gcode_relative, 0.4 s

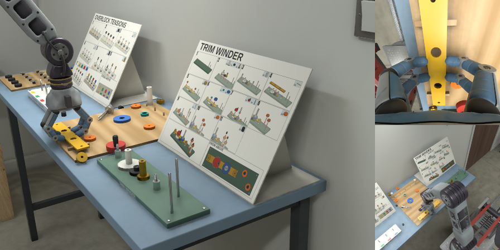R 278 -390 831, 0 0 -100, 0 -100 0, 29, tips 18 -24 130, 18 21 130, -18 22 130, -18 -23 130. Base. Camera -1006 -37 1335, 81 -47 -35, -51 -86 -4

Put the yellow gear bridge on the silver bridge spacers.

G91 G1 X-27.1 Y-1.4 Z22.8 A0.0 B0.0 C0.0 S14.4
